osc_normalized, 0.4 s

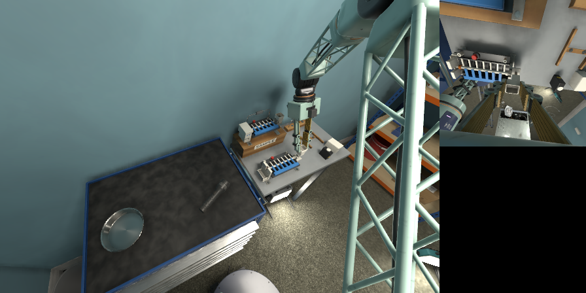R 729 282 146, -18 -39 -90, 91 -42 0, 39. Camera 38 259 819, 48 40 -78, 64 -77 0

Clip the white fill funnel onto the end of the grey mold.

[0.000, -0.005, -0.028, 0.005, 0.004, -0.005, 0.75]
